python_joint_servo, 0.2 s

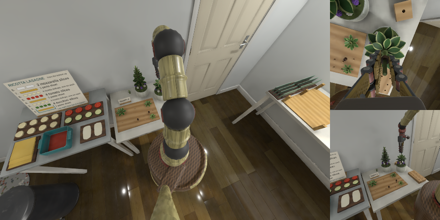R joints 48 15 35 71 0 59 -30, 452 -475 282, 0 0 -100, -32 -95 0, 15. Torso joints 243. Base. Camera 12 129 959, 27 -43 -86, -84 -54 0
arm.servo_j([0.846, 0.268, 0.608, 1.241, -0.002, 1.025, -0.520])
arm.gripper.move(0.015)
torso.move(0.243)
base.move(0.000, 0.000, 0.000)

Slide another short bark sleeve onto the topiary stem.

arm.servo_j([0.845, 0.289, 0.635, 1.250, -0.001, 0.962, -0.520])
arm.gripper.move(0.010)
